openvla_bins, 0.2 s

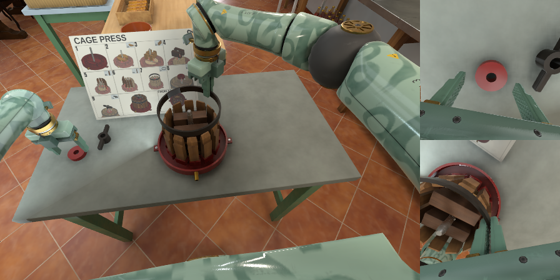R -6 -151 597, 1 58 82, 61 -65 45, 5. L -476 32 654, 0 57 82, 99 -11 8, 81. Base. Camera 592, 0 -58 -82

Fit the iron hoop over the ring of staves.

127 135 136 132 132 126 0 129 132 136 127 128 128 189 128 128 128
